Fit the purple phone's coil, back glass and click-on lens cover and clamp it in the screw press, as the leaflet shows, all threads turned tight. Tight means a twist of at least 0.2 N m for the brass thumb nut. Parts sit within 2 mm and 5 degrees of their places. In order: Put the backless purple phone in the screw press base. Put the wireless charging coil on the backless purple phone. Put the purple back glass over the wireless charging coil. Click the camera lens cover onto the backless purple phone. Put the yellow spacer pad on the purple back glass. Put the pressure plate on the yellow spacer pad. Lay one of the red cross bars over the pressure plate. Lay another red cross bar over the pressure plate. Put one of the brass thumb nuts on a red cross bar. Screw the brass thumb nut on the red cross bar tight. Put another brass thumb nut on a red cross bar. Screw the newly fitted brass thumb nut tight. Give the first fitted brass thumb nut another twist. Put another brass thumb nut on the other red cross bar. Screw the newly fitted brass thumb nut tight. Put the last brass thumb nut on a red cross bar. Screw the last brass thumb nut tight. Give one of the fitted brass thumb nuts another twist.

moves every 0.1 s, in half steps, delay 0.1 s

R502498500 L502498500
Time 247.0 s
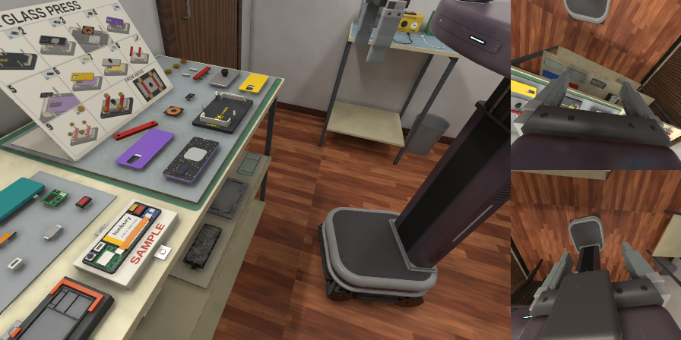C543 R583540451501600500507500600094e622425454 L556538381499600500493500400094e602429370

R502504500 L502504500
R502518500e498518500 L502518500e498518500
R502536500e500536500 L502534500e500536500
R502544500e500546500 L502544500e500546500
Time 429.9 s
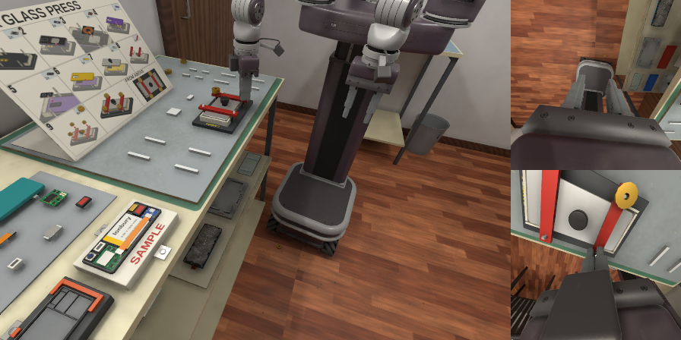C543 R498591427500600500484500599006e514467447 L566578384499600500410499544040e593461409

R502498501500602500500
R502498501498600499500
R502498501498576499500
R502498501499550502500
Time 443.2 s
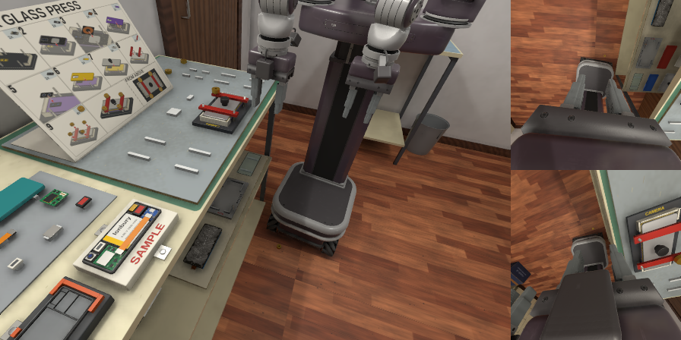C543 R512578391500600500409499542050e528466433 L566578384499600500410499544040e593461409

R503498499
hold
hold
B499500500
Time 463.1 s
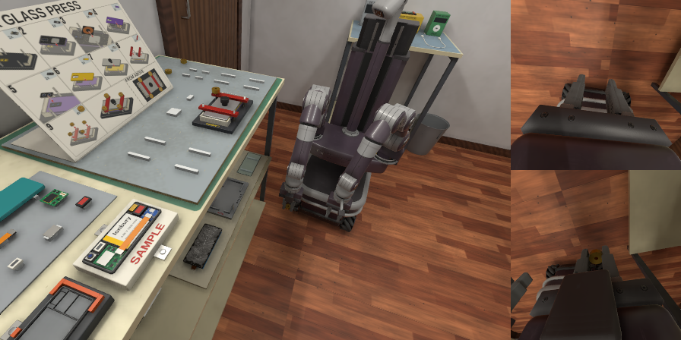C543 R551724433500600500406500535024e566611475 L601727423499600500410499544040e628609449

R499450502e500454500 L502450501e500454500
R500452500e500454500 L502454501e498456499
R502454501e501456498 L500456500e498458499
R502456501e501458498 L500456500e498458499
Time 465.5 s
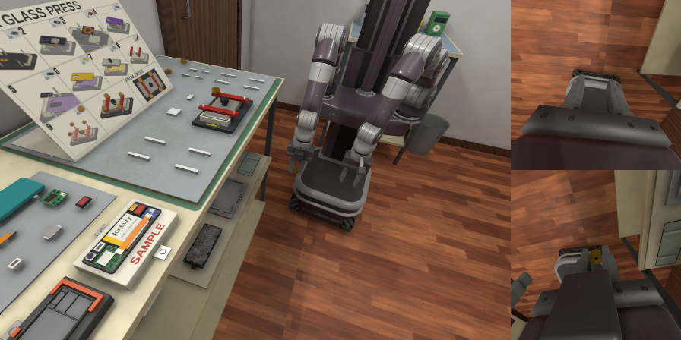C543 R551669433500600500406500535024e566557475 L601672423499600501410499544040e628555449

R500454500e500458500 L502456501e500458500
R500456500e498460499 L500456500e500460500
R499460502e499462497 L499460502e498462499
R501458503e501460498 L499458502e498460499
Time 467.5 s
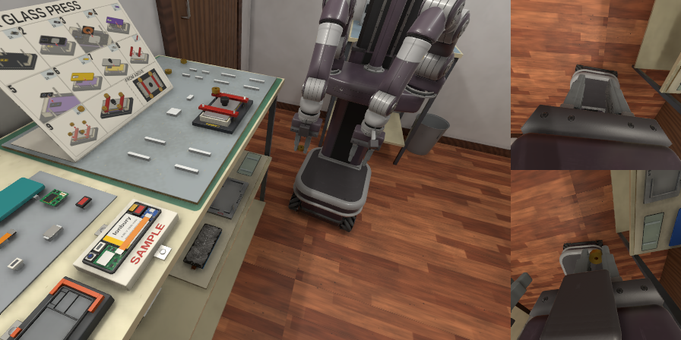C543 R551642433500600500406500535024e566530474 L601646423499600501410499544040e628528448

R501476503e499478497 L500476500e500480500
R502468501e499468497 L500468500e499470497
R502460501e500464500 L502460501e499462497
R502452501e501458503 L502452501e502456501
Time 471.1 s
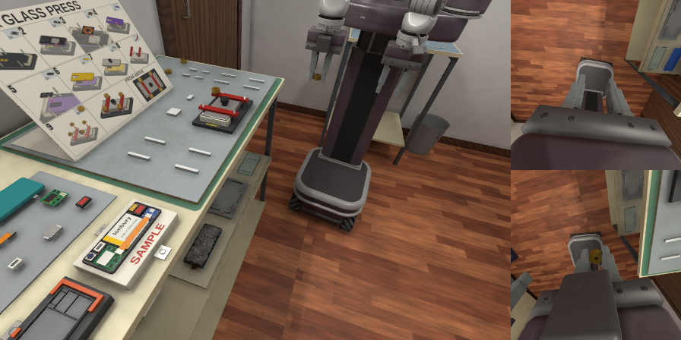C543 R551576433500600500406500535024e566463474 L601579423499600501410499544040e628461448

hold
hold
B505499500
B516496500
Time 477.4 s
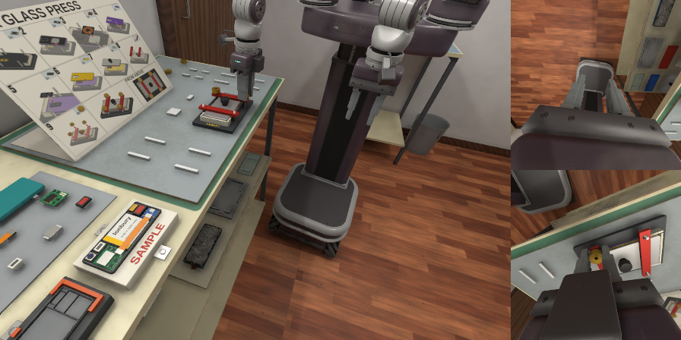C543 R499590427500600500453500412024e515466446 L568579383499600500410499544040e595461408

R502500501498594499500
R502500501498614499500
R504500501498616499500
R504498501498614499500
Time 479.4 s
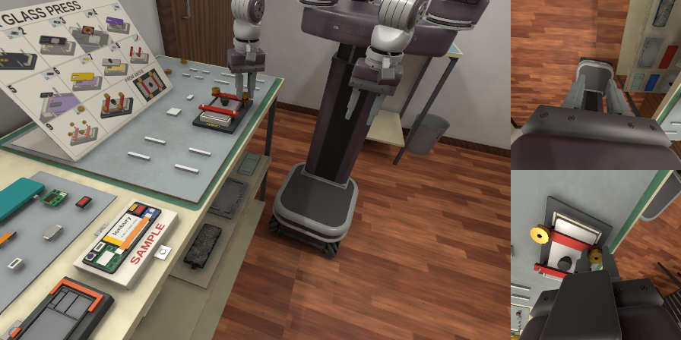C543 R499590428500600500599500510024e515466446 L567579383500600500410499544040e595461408

R504498500498606499500
R504498500498568499500
R504498500498526499500
hold
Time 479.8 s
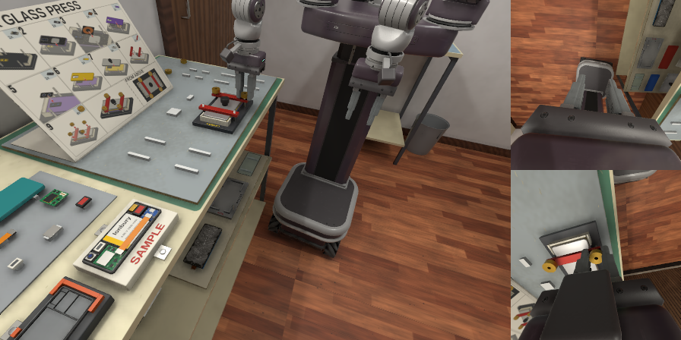C543 R499590428500600500592500460024e515466446 L568579383500600500410499544040e595461408

hold
R503498499500450500512
R503500499500400500500
R503500499500378500500
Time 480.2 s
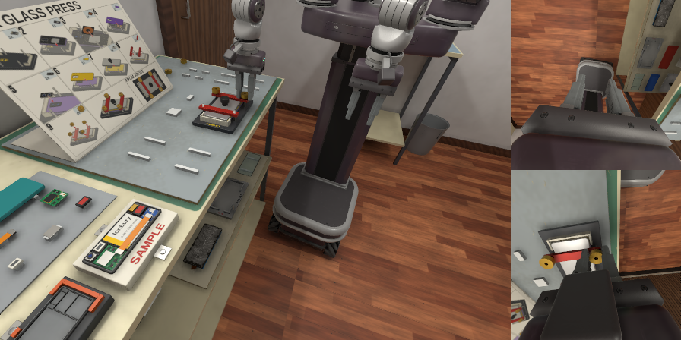C543 R499590428500600501598500482036e515467446 L568579383500600500410499544040e595461408

R503498499500376500500
R502498501500380500500
R504498501500380500500
R503498503500378500500
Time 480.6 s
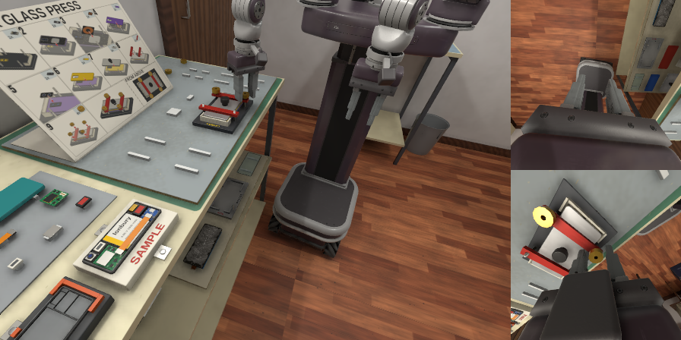C543 R499590427500600500567499574036e515467446 L568579383499600500410499544040e595461408

R502498501500378500500
R502498501499378502500
R502498501499378502500
R502498501502378501500
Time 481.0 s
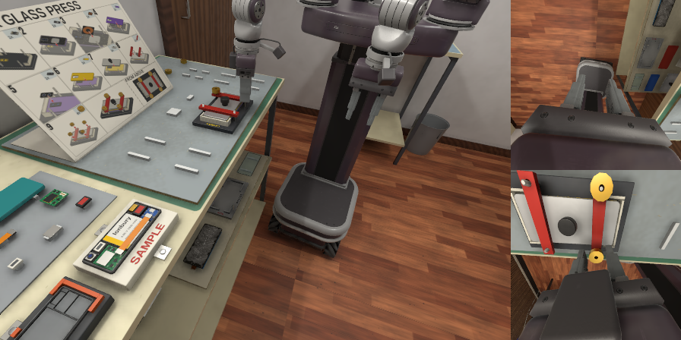C543 R499590427500600500483500599036e515467446 L568579383499600500410499544040e595461408

R502498501502380501500
R502498501502380501500
R501498503499378502500
R501498503499378502500
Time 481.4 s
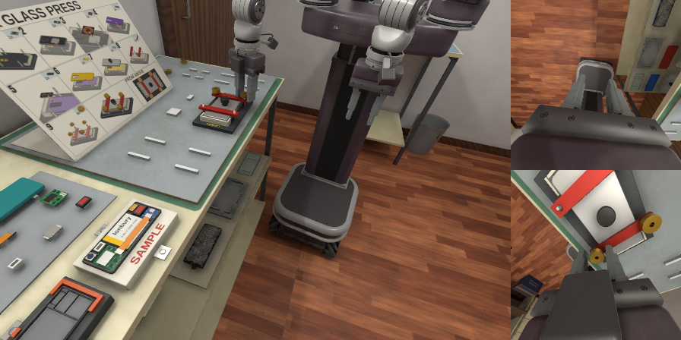C543 R499590427500600500419500558036e515467446 L568579383499600500410499544040e595461408

R502498501502378501500
R502498501502380501500
R502498501499378502500
R502498501499378502500
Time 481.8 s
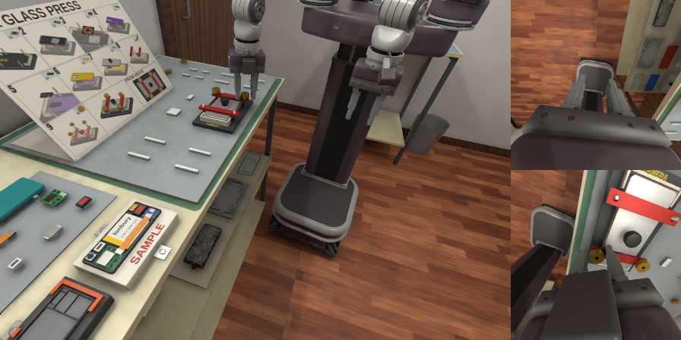C543 R499590427500600500407500462036e515467446 L568579383499600500410499544040e595461408

R502498501501380503500
R502498501502378501500
R502498501502380501500
R502498501499380502500
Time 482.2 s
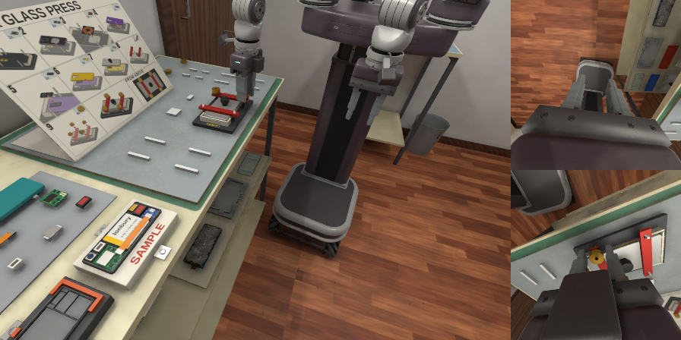C543 R499590427500600500472500404036e515467446 L568579383499600500410499544040e595461408

R502498501499396502485
R502498501500480500500
R502498501500568500500
R502498501498612499500
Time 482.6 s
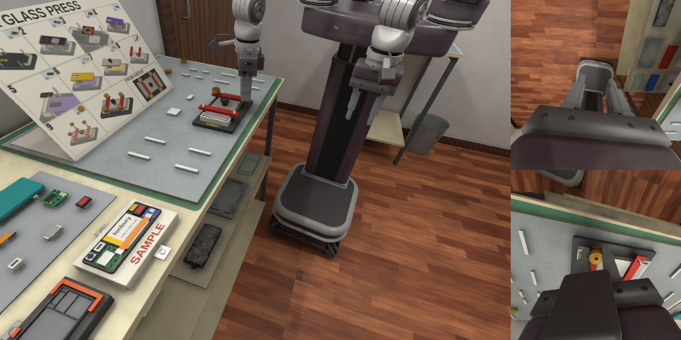C543 R499590427500600500491500400025e515467446 L568579383499600500410499544040e595461408

R502498501498622499500
R501498503498624499500
R501498503500622500500
R501498503501620498500
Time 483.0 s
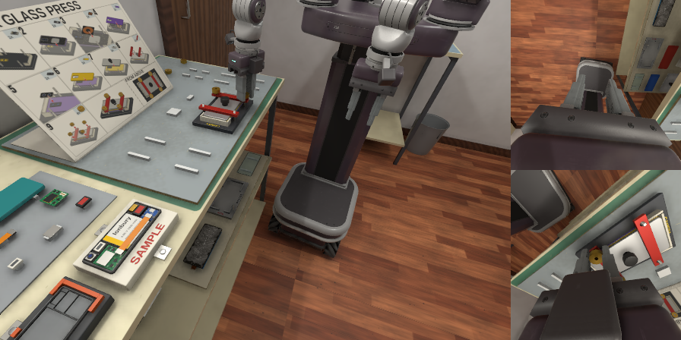C543 R499590427500600500416500445025e515467446 L568579383499600501410499544040e595461408

R503496503499622497500
R503496503498622499500
R503496503500622500500
R503496503501622498500
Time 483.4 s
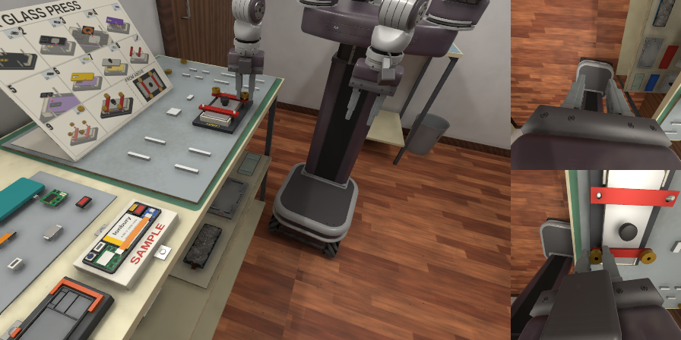C543 R498590427500600500405499532025e515467446 L567579383500600501410499544040e595461408

R505496504499620497500
R505496504498620499500
R506496502500622500500
R506496502499622497500
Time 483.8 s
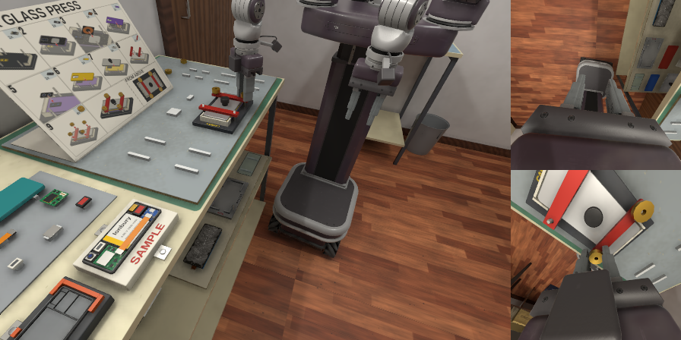C543 R498590427500600500465499594025e515467446 L567579383500600500410499544040e595461408

R506496502499622497500
R506496502498622499500
R506496502500622500500
R506496500499622497500
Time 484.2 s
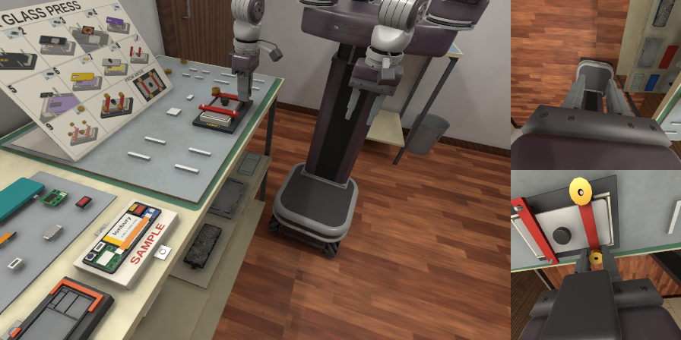C543 R498590428500600500552500585025e515467446 L567579383500600500410499544040e595461408

R506496500498620499500
R504496500498620499500
R504496500498620499500
R504496500498622499500
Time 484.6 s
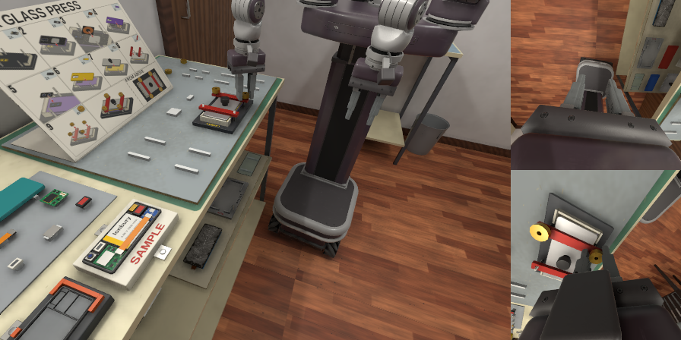C543 R499590428500600500599500513025e515467446 L567579383500600500410499544040e595461408

R504496500498614499500
R504496500498572499500
R503496499500528500500
hold
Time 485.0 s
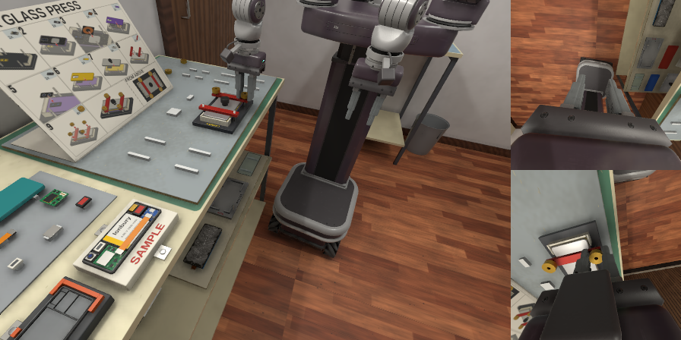C543 R499590428500600500591500460025e515467446 L567579383500600500410499544040e595461408

hold
R503496499500450500511
R503496499500400500500
R504496500500378500500
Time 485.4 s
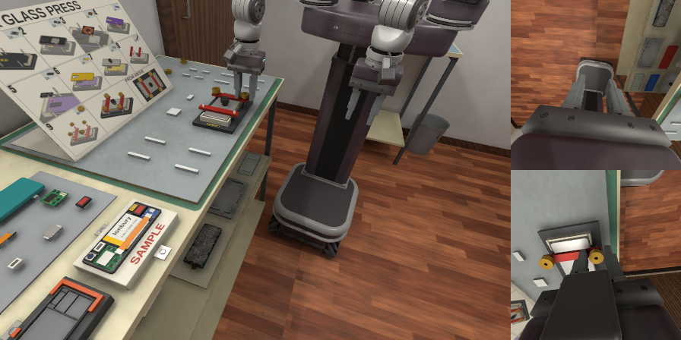C543 R499590427500600500600500494036e515466446 L568579383500600500410499544040e595461408

R504498501500378500500
R501498503500378500500
R501498503499380502500
R502498501501378503500
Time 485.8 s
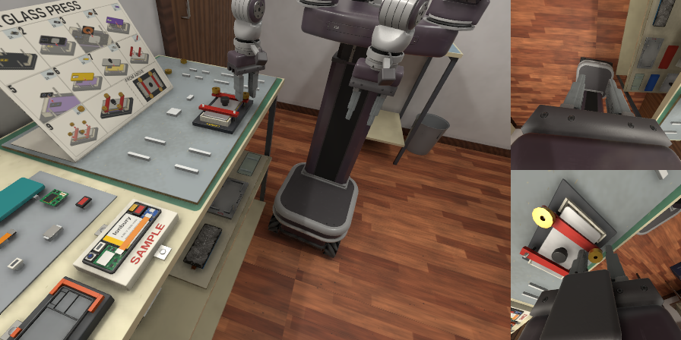C543 R499590428500600500567500574036e515466446 L568579383500600500410499544040e595461408

R502498501502378501500
R502498501502378501500
R502498501500378500500
R502498501500378500500
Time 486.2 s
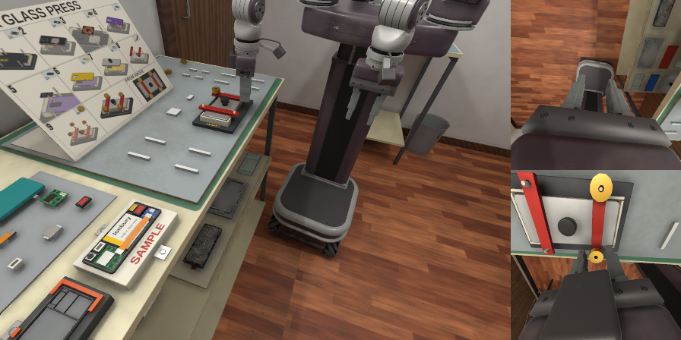C543 R499590427500600500484500599036e515466446 L568579383499600500410499544040e595461408

R501498503500378500500
R501498503501378503500
R502498501501378503500
R502498501502380501500
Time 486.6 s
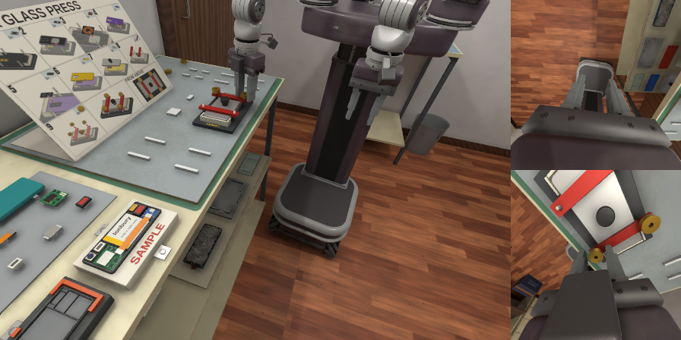C543 R499590428500600500413500549036e515466446 L568579383499600500410499544040e595461408

R502498501500378500500
R502498501500378500500
R502498501499380502500
R502498501501380503500
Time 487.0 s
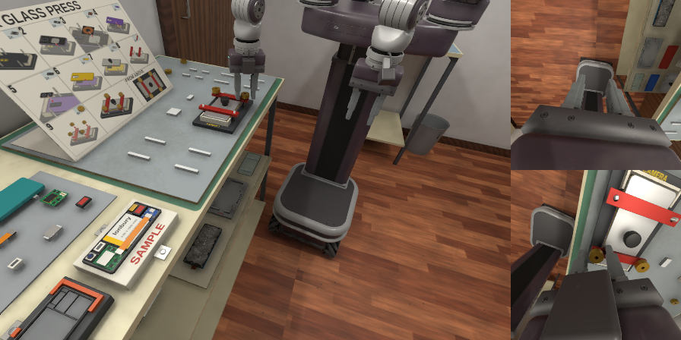C543 R499590427500600500407500462036e515466446 L568579383499600500410499544040e595461408

R504498501501380503500
R502498501500378500500
R502498501500378500500
R501498503501380503500
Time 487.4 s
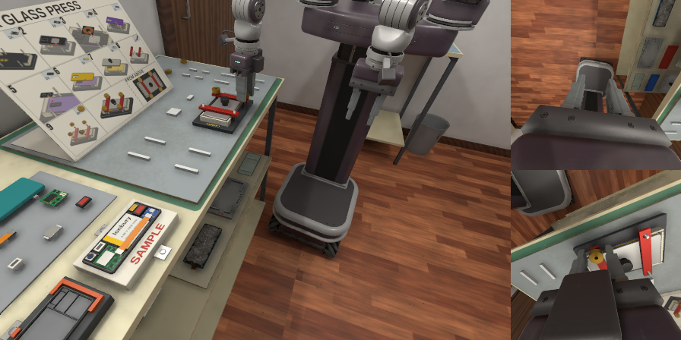C543 R499590427500600500472500404036e514466446 L568579383499600500410499544040e595461408

R501498503501394503485
R504498501500478500500
R504498501498568499500
R504498501498614499500
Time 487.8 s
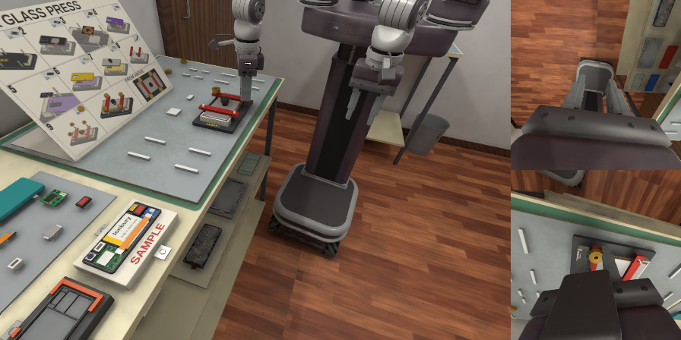C543 R499590427500600500491500400025e515466446 L567579383500600500410499544040e595461408

R504498501498622499500
R504498501498622499500
R504498501499620497500
R504498501499622497500
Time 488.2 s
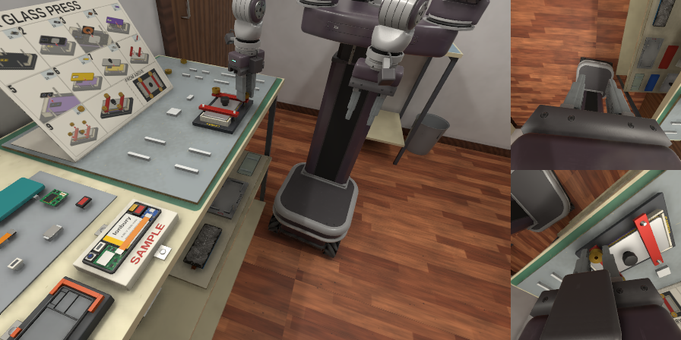C543 R499590427500600500416500445025e515466446 L568579383500600500410499544040e595461408

R504498501500622500500
R504498501501622498500
R504498501499620497500
R504498501498622499500
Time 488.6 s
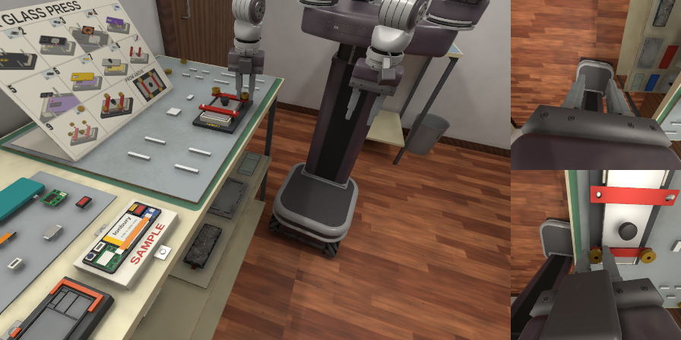C543 R499590427500600500402500520025e515466446 L568579383500600500410499544040e595461408

R504498501498622499500
R504498501499620497500
R504498501499620497500
R504498501498622499500
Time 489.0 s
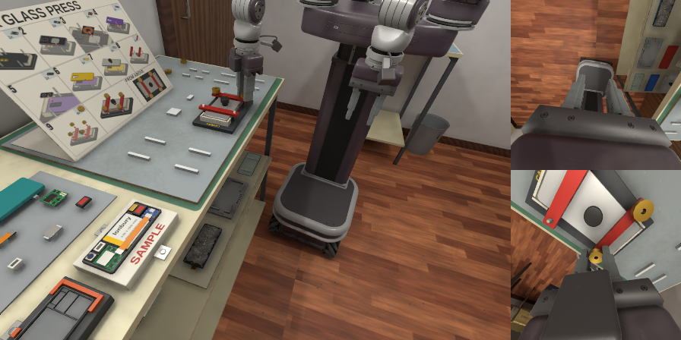C543 R499590427500600500465500594025e514466446 L567579383500600500410499544040e595461408

R504498501498622499500
R504498501498622499500
R504498501498622499500
R504498501498622499500
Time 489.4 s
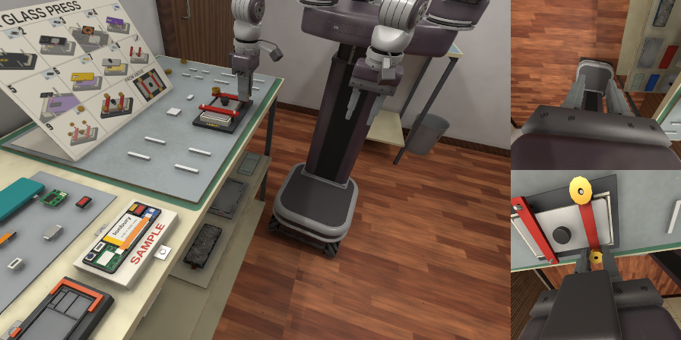C543 R499590428500600500542500591025e514466446 L567579383500600500410499544040e595461408

R504498501498620499500
R504498501498620499500
R504498501498620499500
R504498501498622499500
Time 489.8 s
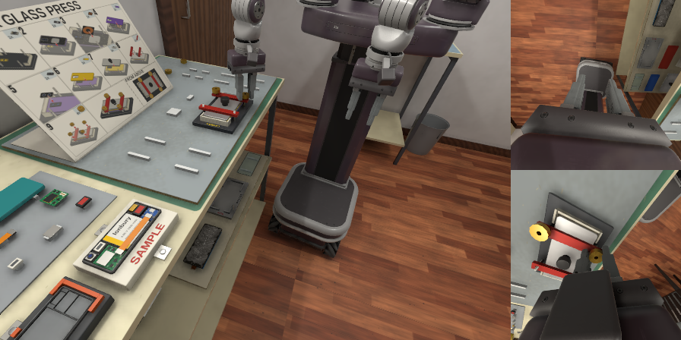C543 R499590428500600500597500524025e514466446 L568579383500600500410499544040e595461408

R504498501500614500500
R504498501500572500500
hold
R504496501500504500500
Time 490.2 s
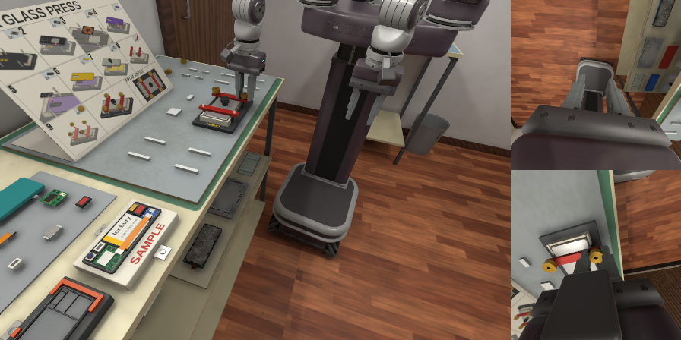C543 R499590428500600500592500460025e514466446 L567579383500600500410499544040e595461408

hold
hold
R504496501500450500511e502504505 Le498502499
R504496501500400500500
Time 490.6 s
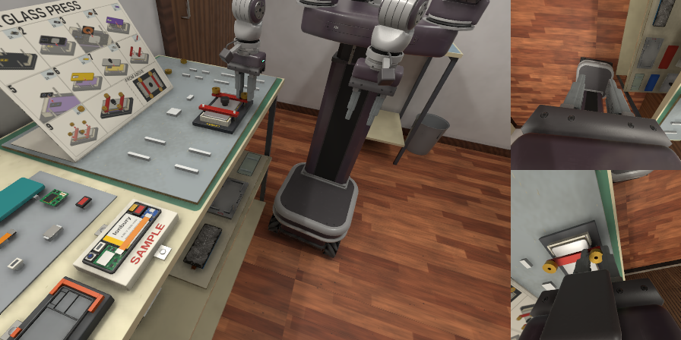C543 R499590428500600500593500463026e514466446 L567579383500600500410499544040e595461408

R503496499500380500500
R501498498502378501500
R500500500502376501500
R502500501500378500500
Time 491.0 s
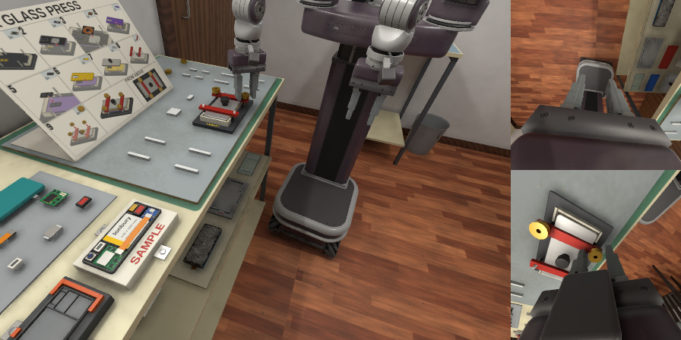C543 R499590427500600500582500558036e515467446 L568579383499600500410499544040e595461408

R502498501500380500500
R501498503499380502500
R501498503499378502500
R502498501502378501500
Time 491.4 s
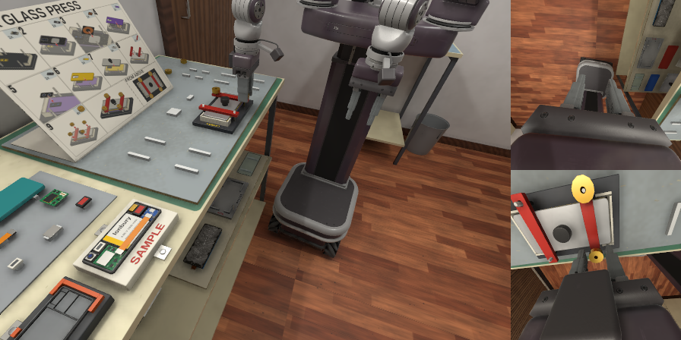C543 R499590428500600500507500600036e515467446 L568579383499600500410499544040e595461408

R502498501502378501500
R502498501502380501500
R502498501502380501500
R502498501499378502500
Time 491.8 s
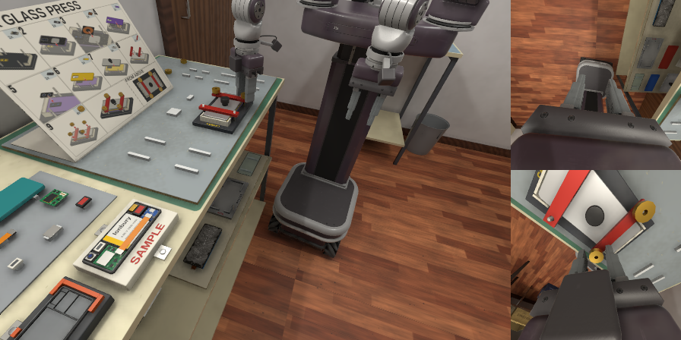C543 R499590427500600501434500575036e515467446 L568579383499600500410499544040e595461408

R504498501499380502500
R501498503502378501500
R502498501502378501500
R502498501500378500500
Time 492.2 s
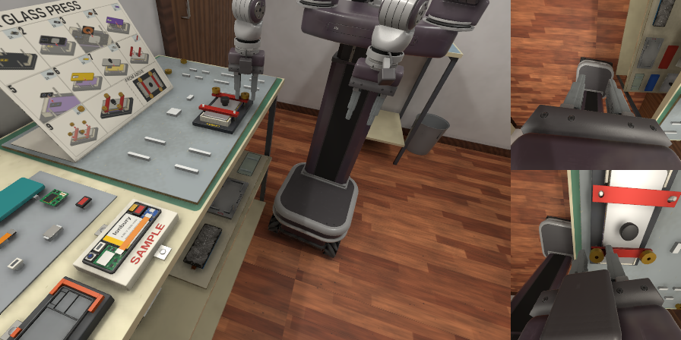C543 R499590428500600500400500495036e515467446 L568579383499600500410499544040e595461408

R502498501499380502500
R502498501499380502500
R502498501501378503500
R502498501501378503500
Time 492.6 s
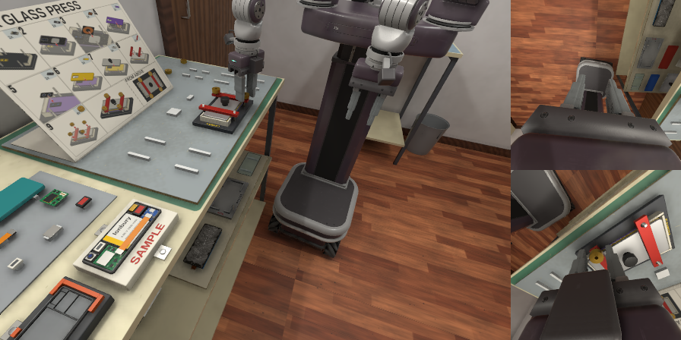C543 R499590427500600500451500413036e515467446 L568579383499600500410499544040e595461408

R502498501502378501500
R501498503500394500485
R501498503500478500500
R502498501500568500500
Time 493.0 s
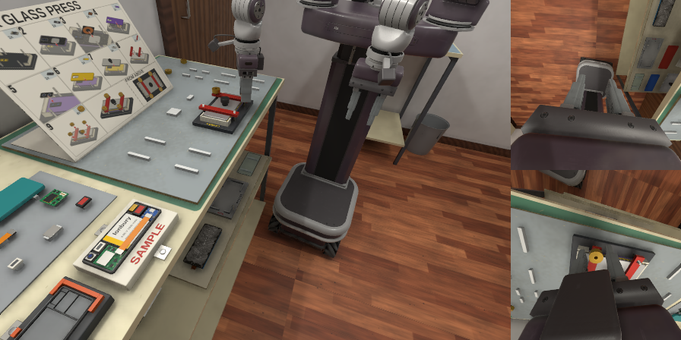C543 R499590427500600500509500400025e515467446 L568579383499600500410499544040e595461408

R502498501500612500500
R502498501498622499500
R502498501498622499500
R504498501498622499500
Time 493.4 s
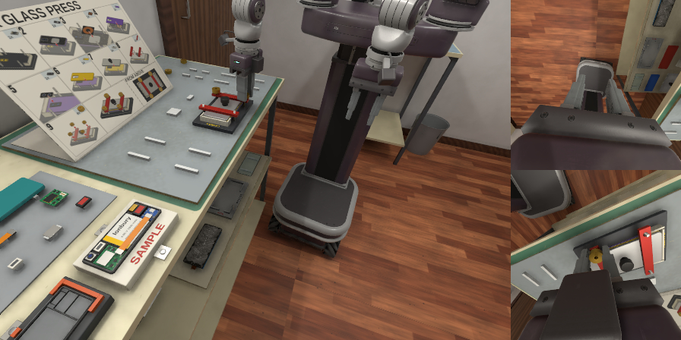C543 R499590427500600500430500428025e515467446 L568579383499600500410499544040e595461408

R504498501500620500500
R504498501500622500500
R504496501498622499500
R504496501498620499500
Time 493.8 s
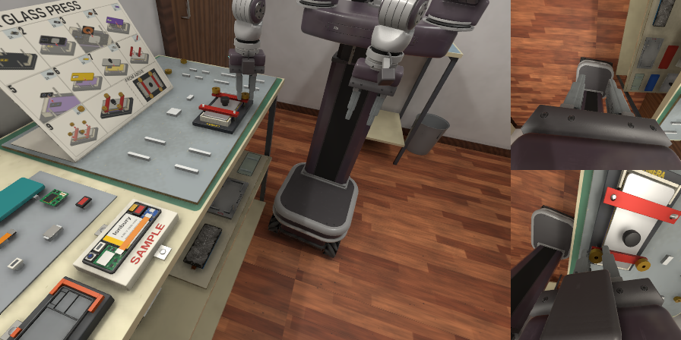C543 R499590427499600500400499509025e515467446 L567579383500600500410499544040e595461408

R504496501499622497500
R504496501499622497500
R504496501498622499500
R504496501498620499500
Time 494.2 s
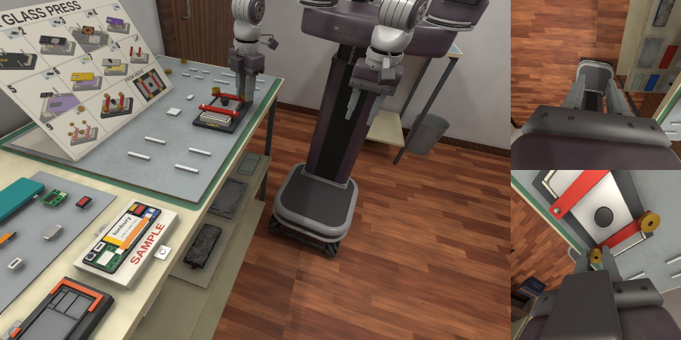C543 R499590427500600500446500584025e515467446 L567579383500600500410499544040e595461408

R504496501498620499500
R504496501499622497500
R504496501499620497500
R504496501498622499500
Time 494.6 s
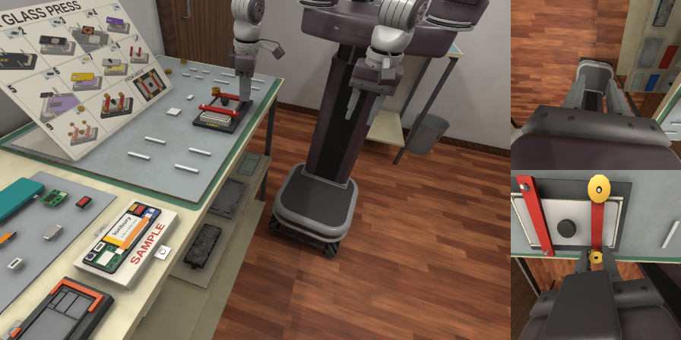C543 R499590428501600500532500595025e515467446 L567579383500600500410499544040e595461408

R504496501500620500500
R504496501498622499500
R504496501498622499500
R504496501500622500500
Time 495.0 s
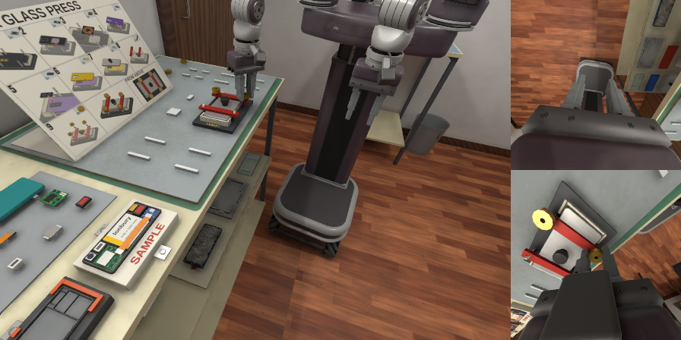C543 R499590428500600500594500535025e514467446 L567579383500600500410499544040e595461408

R504496501500620500500
R504496500498612499500
R504496500498572499500
R504496501500528500500
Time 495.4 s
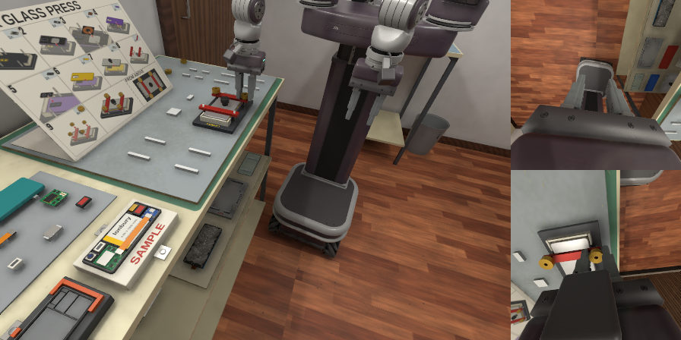C543 R499590428500600500592500462025e515467446 L567579383500600500410499544040e595461408

hold
hold
R504496501500450500511
R504496501500400500500
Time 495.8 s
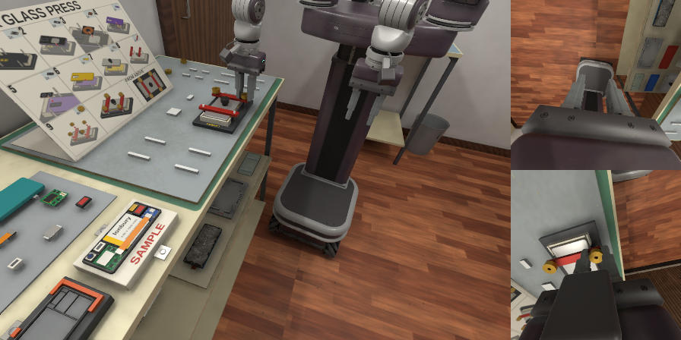C543 R499590428500600500593500463026e515467446 L567579383500600500410499544040e595461408

R502496501502378501500
R502498501502378501500
R502500501500380500500
R502498501500380500500
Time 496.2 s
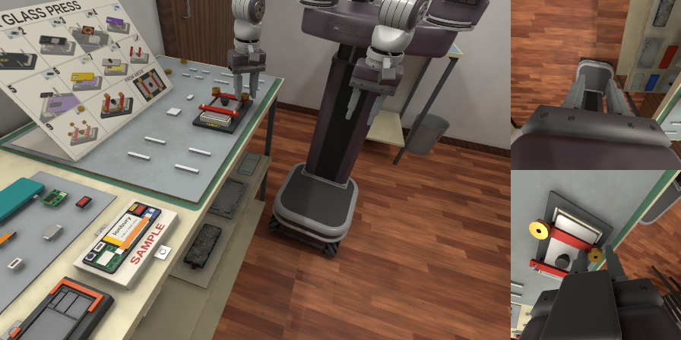C543 R499590427501600500582499557036e515467446 L568579383499600500410499544040e595461408

R502498501499378502500
R502498501499378502500
R502498501502378501500
R502498501502378501500
